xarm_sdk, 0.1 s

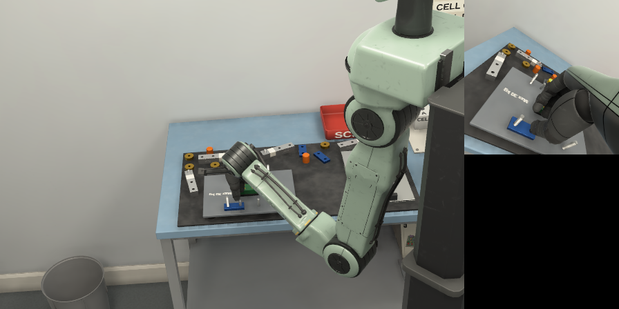R 565 -41 82, 11 -3 -99, 64 -76 9, 15, tips 19 39 149, 31 72 150, 8 73 150, -13 49 80. Base. Camera -502 911 1222, 61 -54 -58, -70 -71 -8
arm.set_servo_cartesian([564.6, -41.2, 81.9, 174.7, -3.7, 40.5])
arm.set_gripper_position(109)
arm.move_thumb(19.3, 38.8, 148.7)
arm.move_index(30.9, 72.5, 149.9)
arm.move_middle(8.3, 73.0, 150.0)
arm.move_ring(-13.4, 48.6, 79.9)
base.move(0.0, 0.0, 0.0)

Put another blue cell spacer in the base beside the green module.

arm.set_servo_cartesian([568.9, -76.7, 103.7, 175.6, -3.2, 31.4])
arm.move_thumb(19.3, 39.0, 148.7)
arm.move_index(30.9, 72.6, 149.9)
arm.move_middle(8.2, 72.6, 150.2)
arm.move_ring(-13.4, 48.6, 80.0)
